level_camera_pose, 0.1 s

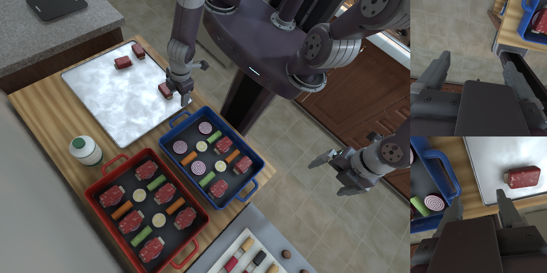R 4 668 469, 1 100 0, -62 1 79, 60. L 439 544 148, 0 100 0, -69 0 72, 94. Base. Camera 774, 14 90 42, 99 -15 0
R501667367501600500438501579060 L610636287500600500431500572094 B500500500

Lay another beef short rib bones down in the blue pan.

R491667376500600501439500580060
